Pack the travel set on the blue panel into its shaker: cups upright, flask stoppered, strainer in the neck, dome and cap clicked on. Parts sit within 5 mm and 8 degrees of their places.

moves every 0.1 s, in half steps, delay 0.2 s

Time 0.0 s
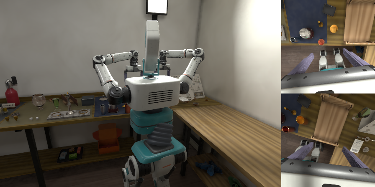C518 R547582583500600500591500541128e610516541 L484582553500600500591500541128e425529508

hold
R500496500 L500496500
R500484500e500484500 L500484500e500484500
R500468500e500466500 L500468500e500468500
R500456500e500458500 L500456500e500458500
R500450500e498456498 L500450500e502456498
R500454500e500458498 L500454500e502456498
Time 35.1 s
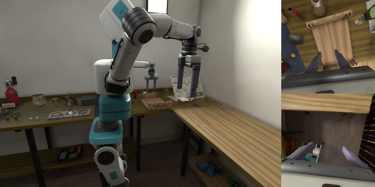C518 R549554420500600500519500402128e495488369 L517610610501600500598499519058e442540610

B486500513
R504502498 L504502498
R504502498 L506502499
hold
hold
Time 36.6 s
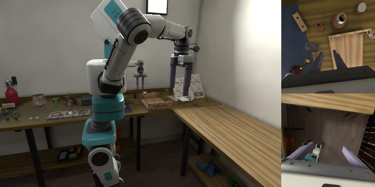C518 R545555423500600500524500403128e492488369 L495607630501600499597500524043e423543608

L456506586502498500500
L461520577
L468532563502498502500
L481534538
L490528517
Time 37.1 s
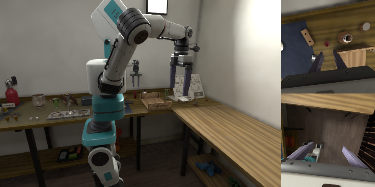C518 R545555423500600500524500403128e492488369 L483611652500600499597500526043e422543608

L497518506
L500510502
L502506500
hold
hold
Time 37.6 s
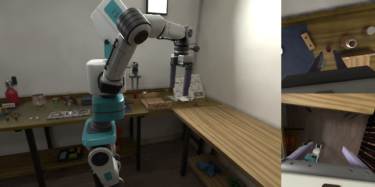C518 R545555423500600500524500403128e492488369 L482615654500600500597500526043e423543608

hold
L502516502
L504532504
L502536504
L500528502
L500514500500500498500
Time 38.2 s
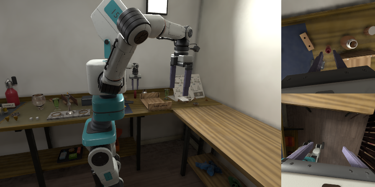C518 R545555423500600500524500403128e492488369 L483620654499600500596501526043e424543608

hold
L500500500
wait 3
L502500500
hold
hold
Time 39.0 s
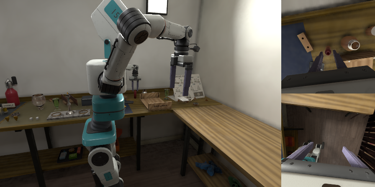C518 R545555423500600500524500403128e492488369 L483623655500600500596500526043e424544608

hold
L500500500500500500460
L502500500500500500460
L502500500500500500460
L500500500
L498500500500500500460
L500500500500500500480
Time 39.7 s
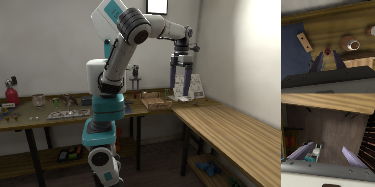C518 R545555423500600500524500403128e492488369 L483623655500600500596500526031e425544608

hold
hold
L500492500
L500476500
L500454498
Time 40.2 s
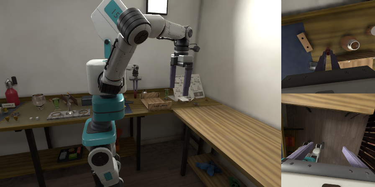C518 R545555423500600500524500403128e492488369 L483623655500600500596500526018e425544608

L502432496
L507414493
L511406487
L518406479
L527410468
